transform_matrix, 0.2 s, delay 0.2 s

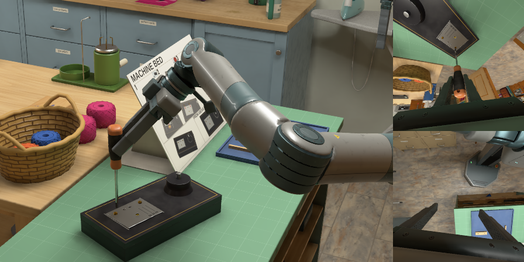R 364 -337 295, 0 0 -100, 0 100 0, 128. L 624 597 226, 50 44 -75, -65 76 0, 33. Base. Camera -193 1541 843, 50 -76 -42, -83 -56 3
right matrix: -1.000 0.000 -0.002 0.364 0.000 1.000 -0.001 -0.337 0.002 -0.001 -1.000 0.295; gripper: 0.128
left matrix: -0.565 -0.653 0.504 0.624 -0.486 0.757 0.436 0.597 -0.666 0.002 -0.746 0.226; gripper: 0.033
base: 0.000 0.000 0.000

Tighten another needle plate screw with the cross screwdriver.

right matrix: -1.000 0.000 -0.001 0.364 0.000 1.000 0.000 -0.337 0.001 0.000 -1.000 0.295
left matrix: -0.456 -0.791 0.407 0.603 -0.591 0.611 0.527 0.539 -0.665 0.000 -0.747 0.243; gripper: 0.000
